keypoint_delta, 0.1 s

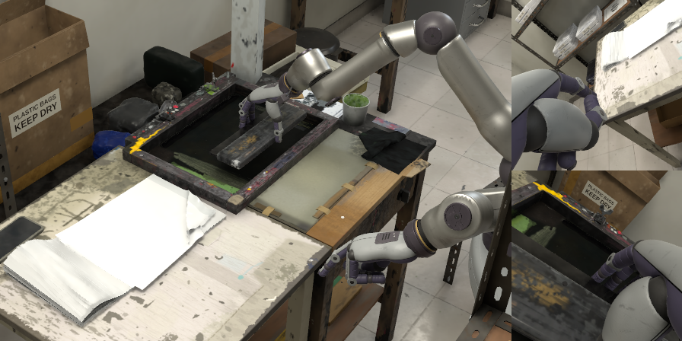R 58 1231 1818, -4 100 -4, -81 0 59, 90, tips 16 -3 137, 27 104 139, 5 105 138, -17 105 134. L 223 1065 1080, -16 98 -9, 95 13 -29, 0, tips 36 -86 104, 29 -124 133, 6 -28 83, -11 -25 77. Camera 1321, 2 60 80, 100 -4 0

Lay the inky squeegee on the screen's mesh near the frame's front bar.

R505521524488500508511500489t500529501i499484501m500490500r500494501 L500500500500500500500500500t501500500i500501500m500500500r500500500
